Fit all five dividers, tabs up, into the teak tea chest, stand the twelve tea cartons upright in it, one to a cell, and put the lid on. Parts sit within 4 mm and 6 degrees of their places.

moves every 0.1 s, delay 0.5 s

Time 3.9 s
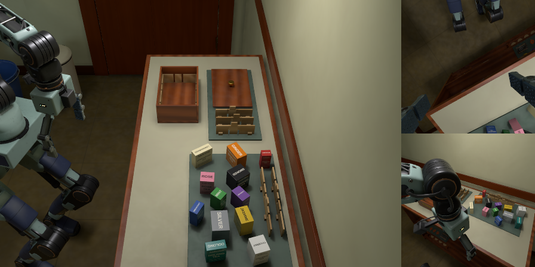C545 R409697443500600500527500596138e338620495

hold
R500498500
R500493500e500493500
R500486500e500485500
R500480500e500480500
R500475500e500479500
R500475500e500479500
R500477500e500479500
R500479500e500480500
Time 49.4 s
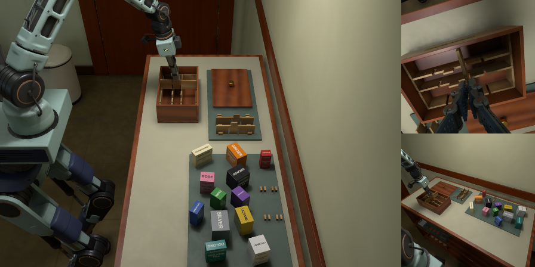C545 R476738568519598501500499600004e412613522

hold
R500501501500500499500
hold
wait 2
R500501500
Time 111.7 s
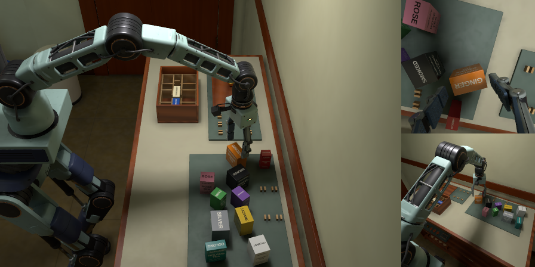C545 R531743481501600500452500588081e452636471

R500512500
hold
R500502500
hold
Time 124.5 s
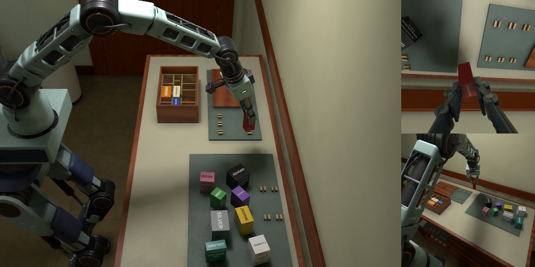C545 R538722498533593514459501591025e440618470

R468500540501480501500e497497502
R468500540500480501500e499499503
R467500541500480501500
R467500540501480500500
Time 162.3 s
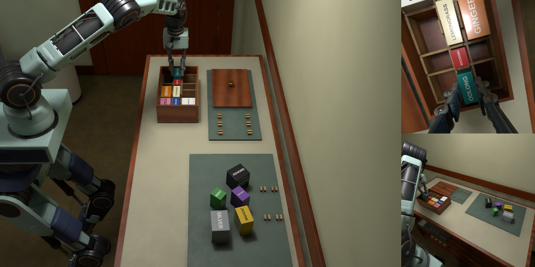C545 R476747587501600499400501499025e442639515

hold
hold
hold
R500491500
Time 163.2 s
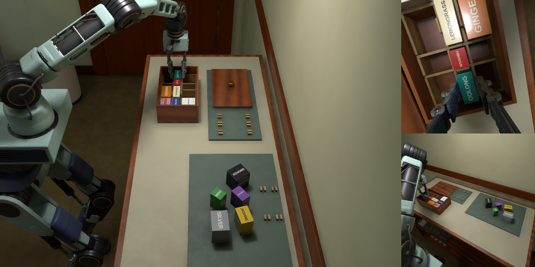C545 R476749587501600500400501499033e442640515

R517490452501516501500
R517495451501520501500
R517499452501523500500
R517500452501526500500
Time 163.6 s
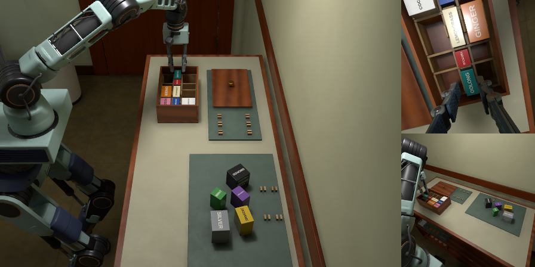C545 R477738585501600500400501500034e441634511

R516501452501527500500
R517502451500527500500
R517502452500526499500
R518501453501526499500e496492478
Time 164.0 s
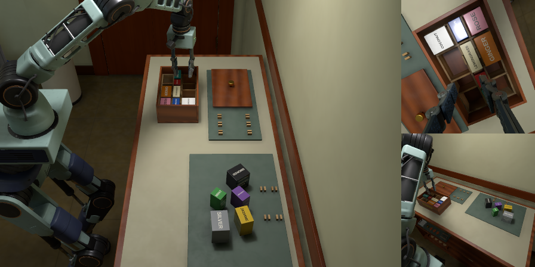C545 R484732566501600501402501522045e441625497

R517501451501526499500e497493478
R517502451500526499500
R517502453500526499500
R517502452500527499500
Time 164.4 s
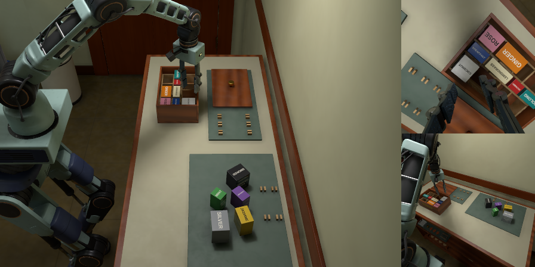C545 R492733544502600502419501559045e439619486

R517501451500527499500
R517501452500526498500
R517501451500526498500
R517502451500526499500
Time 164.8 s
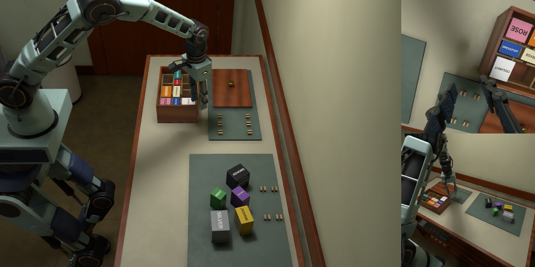C545 R500733523505600502449501586045e437615478

R517502452500526499500
R517502453499526498500
R517501452499526498500e506508489
R517502451499527499500e507510487
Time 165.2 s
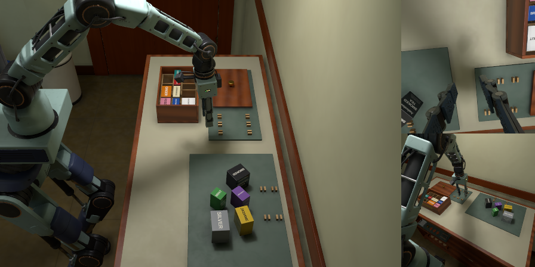C545 R507734502508600500487500599045e436614472

R518503450499527499500
R518503451499526498500
R517504452499522499500
R516506452499518499500
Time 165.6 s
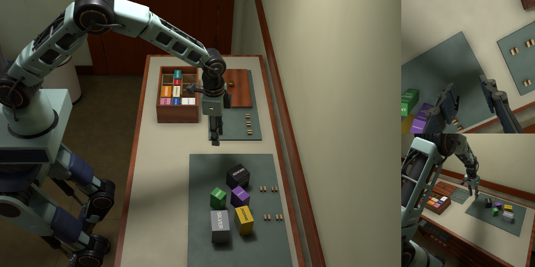C545 R515735481509600497527500596045e437616467

R515509457499513499500
R513510463499507499500
R509512474499503499500
R506512485
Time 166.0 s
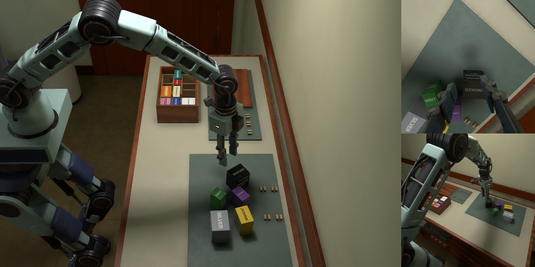C545 R523736459509599493563500577045e441621462

R503507494
hold
hold
R500500501500500500500
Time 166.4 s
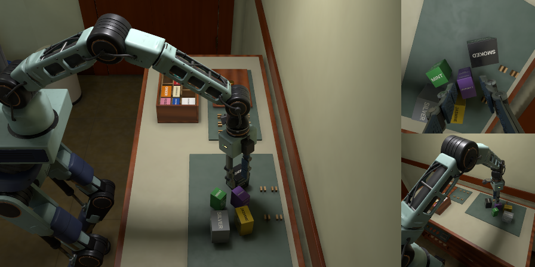C545 R530739440507599491578500563045e446630456

hold
R500502500
R500509500
R500516500
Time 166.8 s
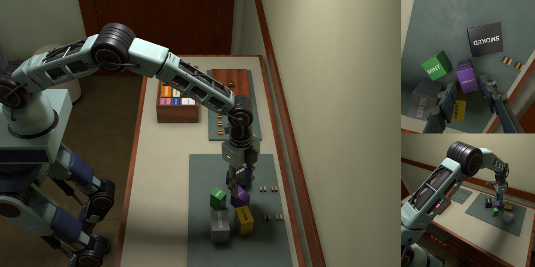C545 R531742436508599490578500562045e448634454

R500517501500500501500
R500513501
R500507500
hold
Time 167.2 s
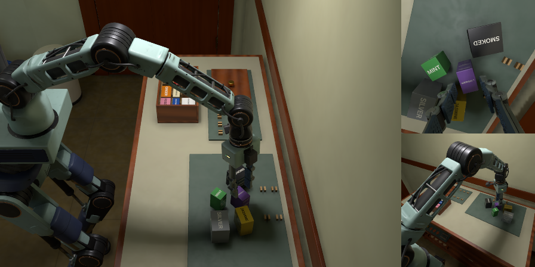C545 R531743436508599490578500562045e448634454

hold
R500499500500500500474
hold
hold
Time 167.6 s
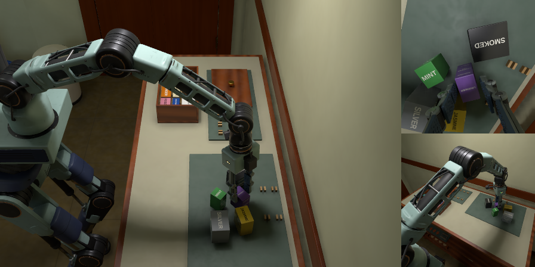C545 R531750436507599490578501562045e450638454

hold
hold
hold
hold
hold
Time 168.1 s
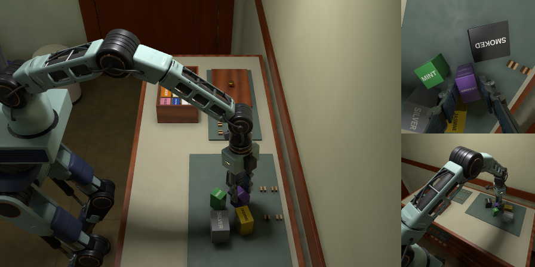C545 R531750436507599490578501562036e450638454

R500491500
R500481500
R499469502
R498461505500499500500
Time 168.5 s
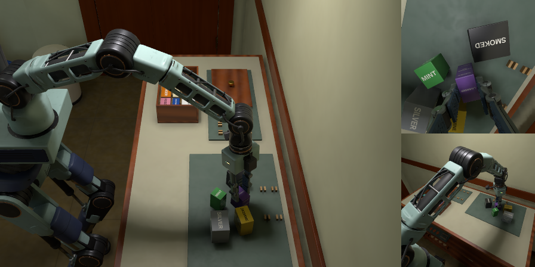C545 R531750436507599490578501562031e450638454

R495458516500497500500
R492461527500496500500
R489470537500493501500
R487479543500491501500e485478514
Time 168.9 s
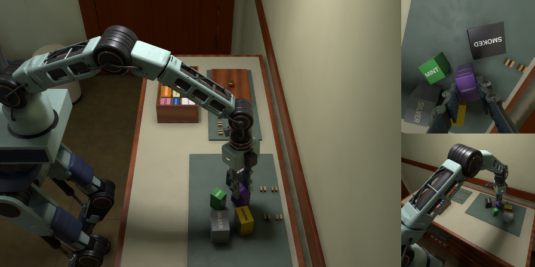C545 R531744436507599490578501562031e449636455

R486487546500490501500
R485491549500490501500
R485496550501490501500
R485499550501490500500
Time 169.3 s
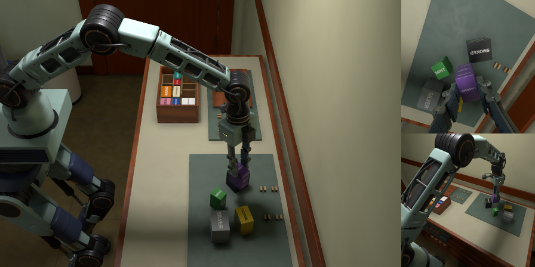C545 R529726445509599490575500566031e443624458

R485500549500490500500
R485500550500490500500
R484500550501490501500
R484500549501489501500
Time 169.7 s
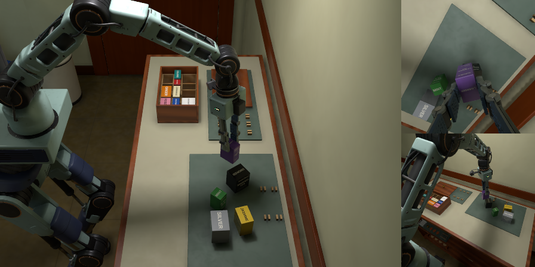C545 R522721466509599491564501577031e437615466

R485500549501489500500
R485500550500490500500
R485499549500490500500e497499515
R485500550500489500500e498500514
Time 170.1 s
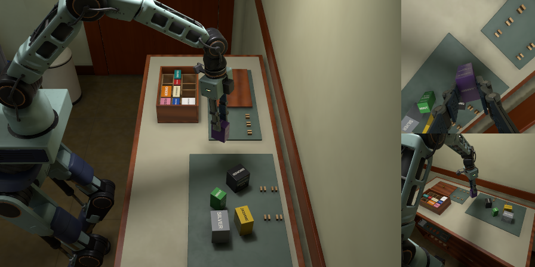C545 R515721488511599493552500586031e432611474

R485500549501490500500
R485500549501490500500
R485499549500490500500
R485500550500490500500
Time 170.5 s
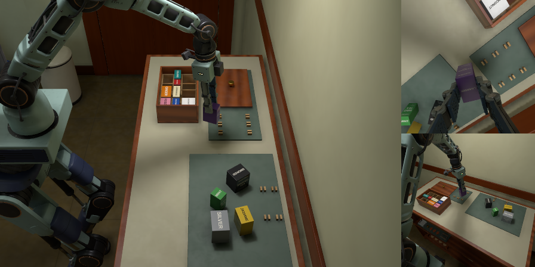C545 R508721510511599495537500593031e430609481

R485501549501490500500
R485501549501489500500
R485502549500490500500
R485504549500492500500
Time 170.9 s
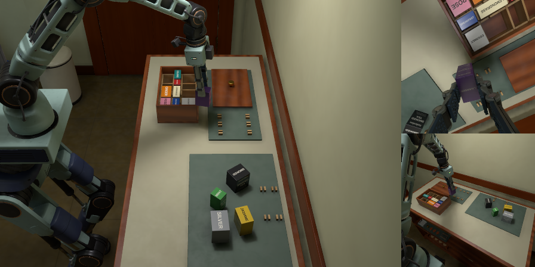C545 R501721531512599497522500598031e429609488

R487507545501495500500
R489509538501497500500
R492511527
R495511516
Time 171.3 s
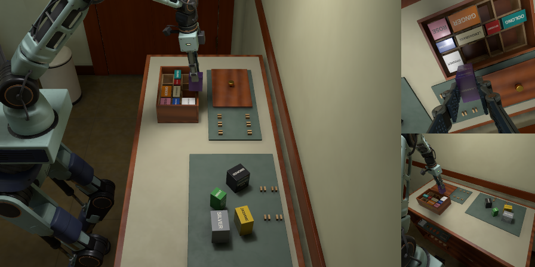C545 R494721553512599499506500600031e429612498

R498507506
hold
hold
R500509500
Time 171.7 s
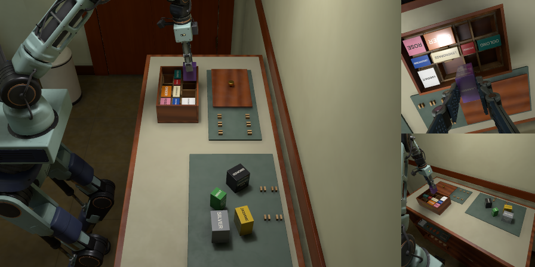C545 R488725571512599500499500600031e430617508

R500518500e507509502
R500522500e508510503
R501519500e506508503
R500512500
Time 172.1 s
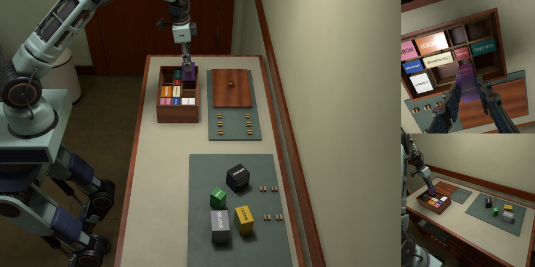C545 R487727574512599500499500600031e430620511

R500505500
R500504500
R500508500
R500507500
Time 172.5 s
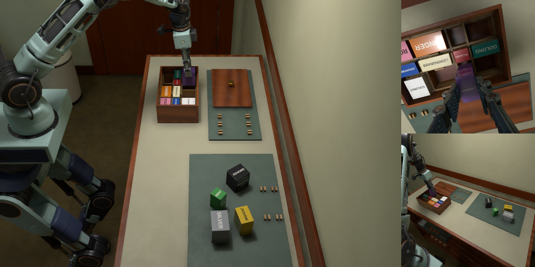C545 R488734574512599500499500600031e432622512

hold
hold
R500508500
R500517500
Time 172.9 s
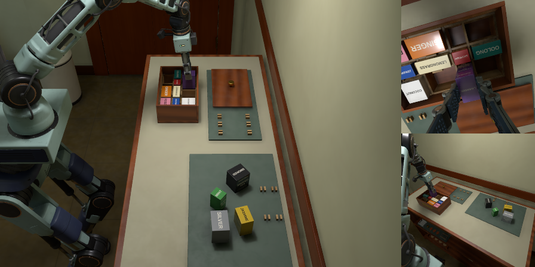C545 R488738574512599501499500600031e433624513

R500520500
R500518499
R500512500
R500507500
